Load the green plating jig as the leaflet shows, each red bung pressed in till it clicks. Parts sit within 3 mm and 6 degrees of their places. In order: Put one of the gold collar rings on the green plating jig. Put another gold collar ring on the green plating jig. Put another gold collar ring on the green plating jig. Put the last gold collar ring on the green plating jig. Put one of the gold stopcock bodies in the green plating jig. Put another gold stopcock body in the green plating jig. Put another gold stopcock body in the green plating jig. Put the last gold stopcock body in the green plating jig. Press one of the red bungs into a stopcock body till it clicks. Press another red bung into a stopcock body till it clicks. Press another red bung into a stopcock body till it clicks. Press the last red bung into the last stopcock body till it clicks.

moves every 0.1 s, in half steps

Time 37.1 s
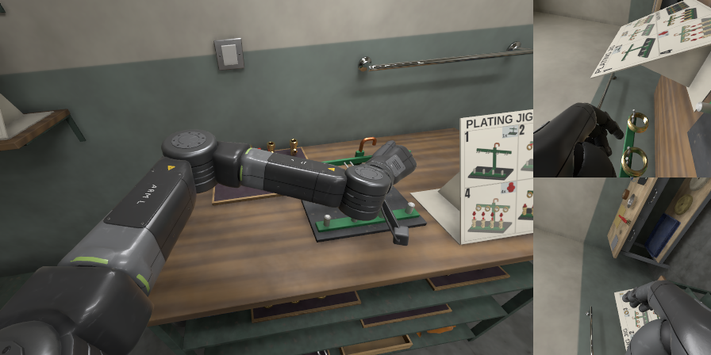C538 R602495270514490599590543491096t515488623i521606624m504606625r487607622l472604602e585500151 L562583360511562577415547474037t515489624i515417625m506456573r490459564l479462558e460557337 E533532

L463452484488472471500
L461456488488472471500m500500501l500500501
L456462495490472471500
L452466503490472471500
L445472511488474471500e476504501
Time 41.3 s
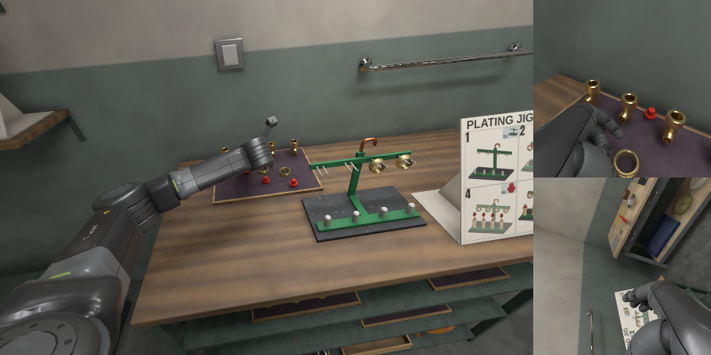C538 R602495270514490598590543491096t515488623i521606624m504606625r487607622l472604602e585500151 L486610412538577552581500441038t515489624i515417625m506456574r490459566l479462559e423579328 E533532

L493538514
L495532510t500498500i500503500
L500528502t500495500i500505500
L500522500i500505500e502502500
L502512498t500496500i500505500
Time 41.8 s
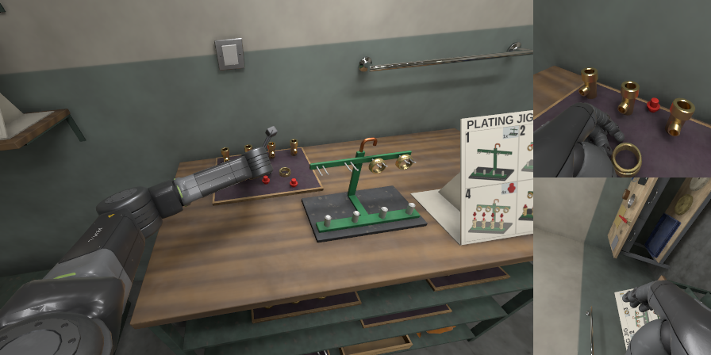C538 R602495270514490598590543491096t515488623i521606624m504606625r487607622l472604602e585500151 L485618413538577552581500441031t515485624i515422625m506456574r490459566l479462559e423582328 E533532

Lt500496500i500505500
Lt500496500i500505500
Lt500496500i500505500
Lt500496500i500505500
Lt500496500i500501500
Lt500497499i500503499
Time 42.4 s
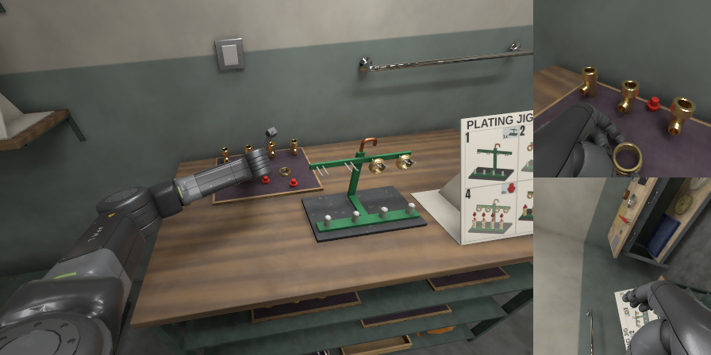C538 R602495270514490599590543491096t515488623i521606624m504606625r487607622l472604602e585500151 L485618413538577552581500441024t515480625i515427626m506456574r490459566l479462559e423582328 E533532

Lt500493498i501508498m500500498r500500498l500499499
Lt501488497i502514497m500500497r500500497l501500497
Lm500500497l501499497
Lt501488498m500500497r500500497
L500484498m500500497r500500497l501500498
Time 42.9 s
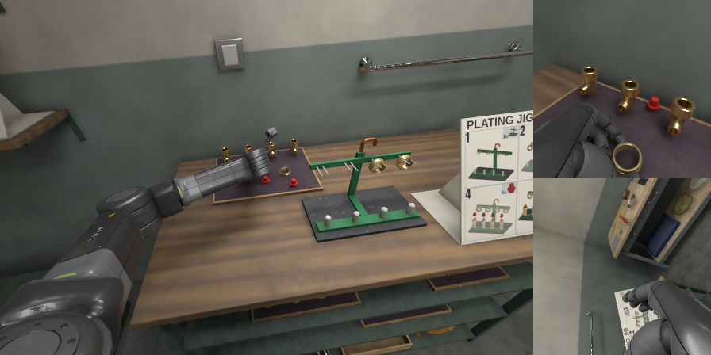C538 R602495270514490599590543491096t515488623i521606624m504606625r487607622l472604602e585500151 L485618413538577552581500441022t515480624i516429625m506456570r490459562l479460556e423582328 E533532

L502462494502500502500m500500497l500500498
L509448481504506508500m500500497r500500497l500500498
L518450459507516518500
L525460443510524527500m500500497r500499497l500499498
L530464436512526529500
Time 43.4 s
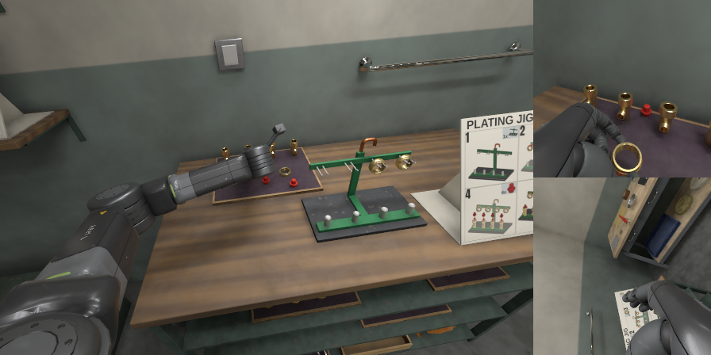C538 R602495270514490598590543491096t515488623i521606624m504606625r487607622l472604602e585500151 L488608405534578552573514433022t515480624i516429625m506456566r490459558l479460553e421579328 E533532

L532468432512526529500m500500497r500499498l500499498
L532468432512526531500e486484499
L534468432512528531500
L532468432512528531500t502487498i501512498m500499499r499499499l500499499
L532468432510528531500
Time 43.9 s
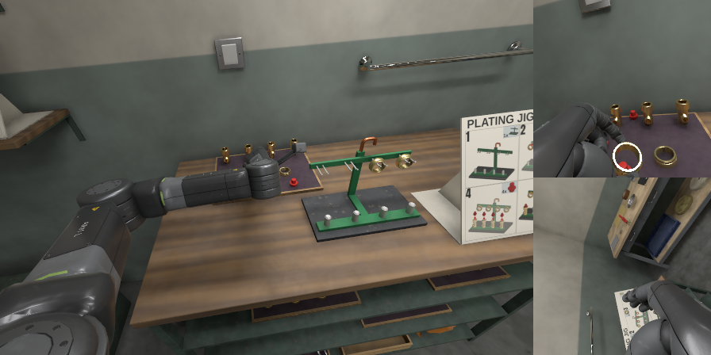C538 R602495270514490599590543491096t515488623i521606624m504606625r487607622l472604602e585500151 L495600388526579555549538421022t515480624i515429625m506455563r490458556l478459551e418576327 E533532

L532468432512528531500
L532468432512528531500
L532470432512528531500
L534472434510526529500e510484509
L536472438512526529500
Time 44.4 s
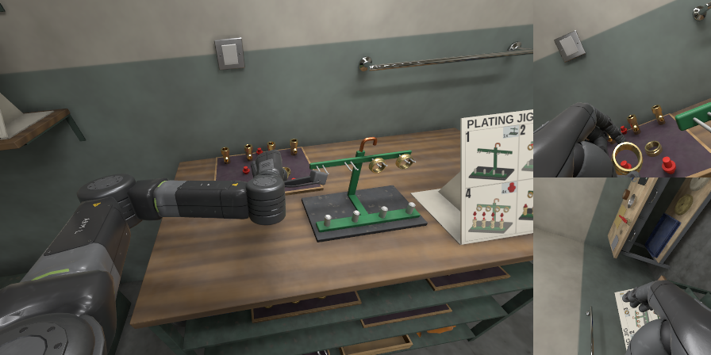C538 R602495270514490598590543491096t515488623i521606624m504606625r487607622l472604602e585500151 L502593371519579559518556419023t516480624i515429625m506455563r490458556l478458551e418574328 E533532

L536472440512528531500
L535476444512528531500
L535478448512528531500
L537478452512526529500
L539482456510528531500
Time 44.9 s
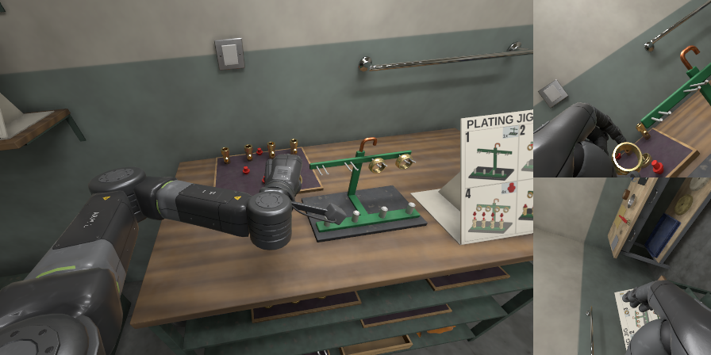C538 R602495270514490598590543491096t515488623i521606624m504606625r487607622l472604602e585500151 L510587358513576564484565426023t516480624i515429625m506455563r490458556l478458551e423571331 E533532

L540484462510528531500e527482512
L542488466512528531500e525482514
L544488471512528529500e527482512
L544492475512528529500
L545494483512526529500
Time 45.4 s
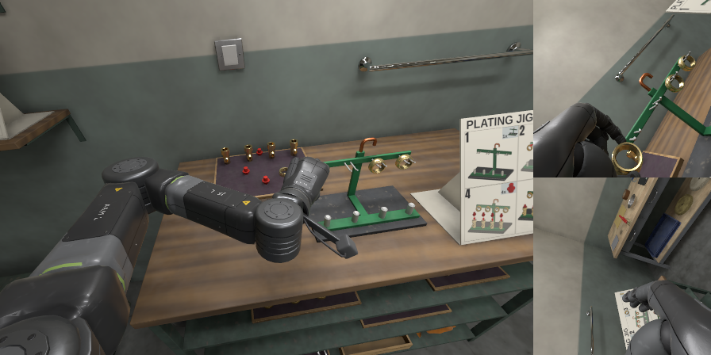C538 R602495270514490598590543491096t515488623i521606624m504606625r487607622l472604602e585500151 L520585350510571570451565441023t516480624i515429625m506455563r490458556l478458551e430568334 E533532

L547498489512526531500t499488498i501512497
L548500495512528531500
L548502497510528529500
L550504501510528529500e522478507
L550504501512528529500e524476507
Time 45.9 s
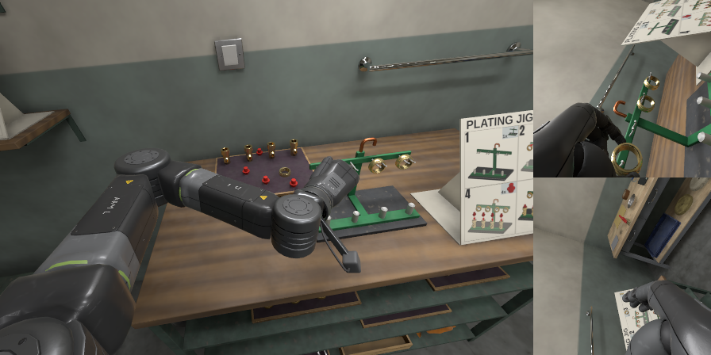C538 R602495270514490598590543491096t515488623i521606624m504606625r487607622l472604602e585500151 L531585349509566574427555460023t515480624i515430625m506455563r490458556l478458551e436564335 E533532

L550504503512528531500
L552504509512528529500
L557504521510526529500
L552504535509522523500
L540500542
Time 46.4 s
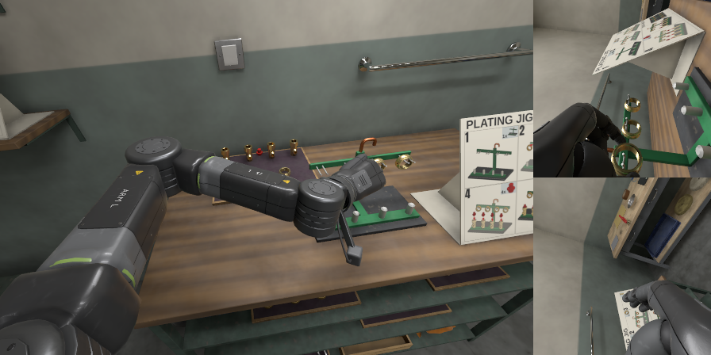C538 R602495270514490598590543491096t515488623i521606624m504606625r487607622l472604602e585500151 L546586353511560579408537485023t515480624i515430625m506455563r490458556l478458551e443559337 E533532

L522498537e512492501
L509496521
L502498506
hold
hold
L495498514
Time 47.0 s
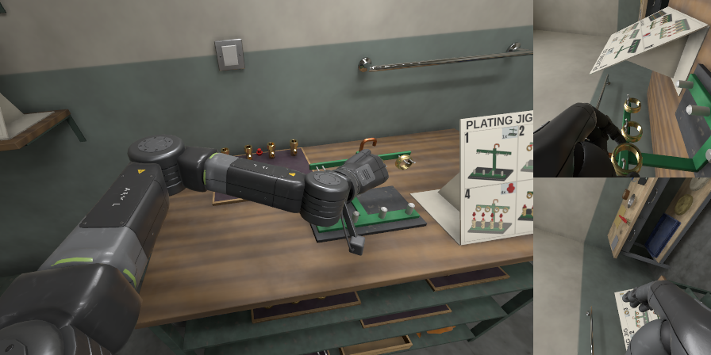C538 R602495270514490598590543491096t515488623i521606624m504606625r487607622l472604602e585500151 L548587357512560579408537485023t515480624i515430625m506455563r490458556l478458551e444558337 E533532

L492496530
L490496541
L490498541
L492504536
L494508526
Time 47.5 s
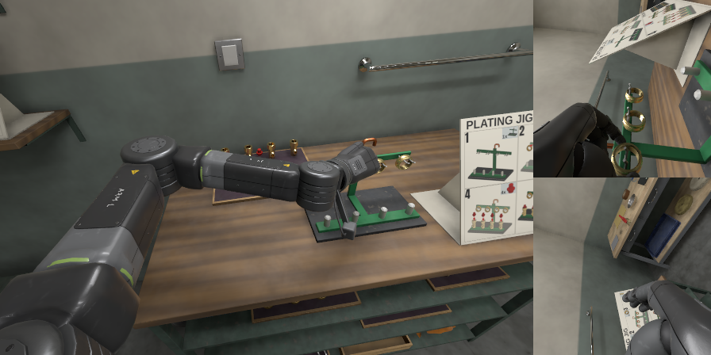C538 R602495270514490599590543491096t515488623i521606624m504606625r487607622l472604602e585500151 L547586365512560579408537485023t515480624i515430625m506455563r490458556l478458551e441558337 E533532

L495512514
L498512504t501487498
L498508500
hold
hold
hold
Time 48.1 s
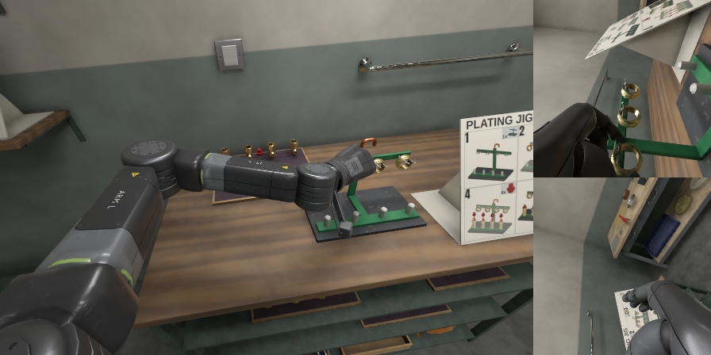C538 R602495270514490598590543491096t515488623i521606624m504606625r487607622l472604602e585500151 L546589368512560579408538485023t515480624i515429625m506455563r490458556l478458551e440560336 E533532

hold
hold
L498500500
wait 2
L500502500t501494499i501506499
Lt500501500i500501500
Li500499500
L498502500t500502500i500499500
Lt500502500i500498500
Lt500503500i500498500
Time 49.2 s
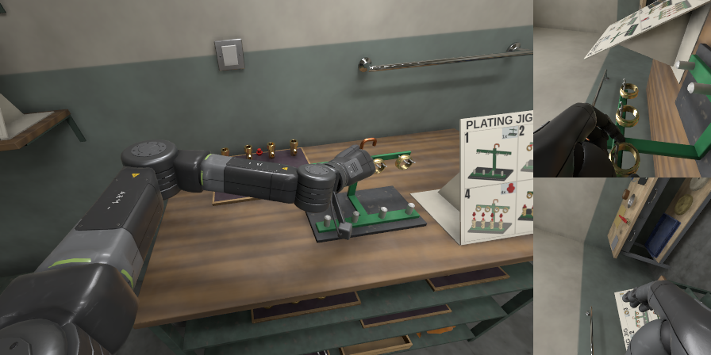C538 R602495270514490598590543491096t515488623i521606624m504606625r487607622l472604602e585500151 L546590368512560579408537485026t515482624i515426625m506455563r490458556l478458551e440560336 E533532

Lt500503500i500495500m500501504r500501502l500501503
Lm500501506r500502506
L500498498t501500500i500498500m500500506l501502506
L503496478t500503500i500496500m500500506l500501504
L507492452498498498500t500501500i500499500m500500505r500500502l500500503e514494503
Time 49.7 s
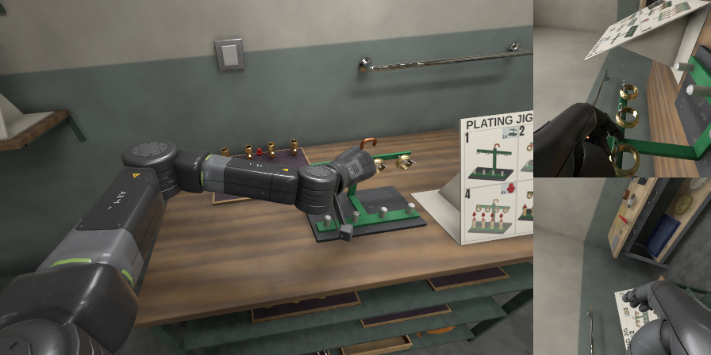C538 R602495270514490599590543491096t515488623i521606624m504606625r487607622l472604602e585500151 L547590365512560579409538485033t515486624i515420625m506456571r490460562l478460557e441560336 E533532

L497478444490494491500t500505500i500496500m500501504r500500502l500500502
L483462455481488483500
L470452470473482478500t500503500m500500501r500500502
L463452480469480476500r500500502l501500501
L463454486469482476500
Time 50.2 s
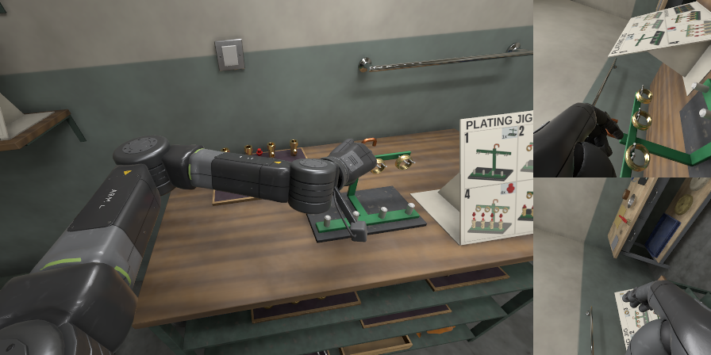C538 R602495270514490598590543491096t515488623i521606624m504606625r487607622l472604602e585500151 L541581356513573568418546466038t515490624i515418625m506456574r490460565l478460559e439558336 E533532

L462456492471482474500l501500501
L462462500471482474500e464486492
L457468510471480476500
L455474523469482476500
L452480535469482474500
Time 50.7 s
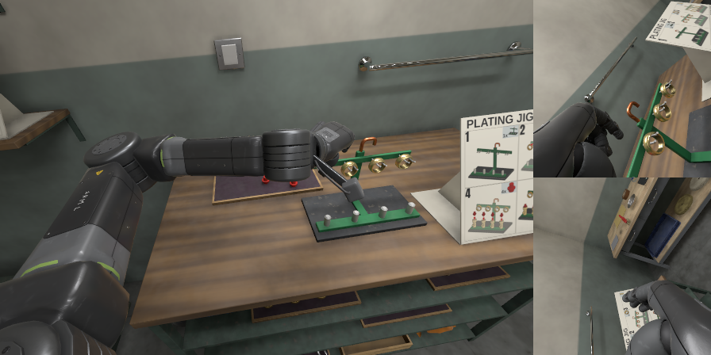C538 R602495270514490599590543491096t515488623i521606624m504606625r487607622l472604602e585500151 L531573358520585549435549442038t515490624i515418625m506456574r490460566l479461559e429555334 E533532

L447490549471482474500
L446496559471482476500
L444506569471482476500
L443512577471480476500e455504477
L445522579471480476500
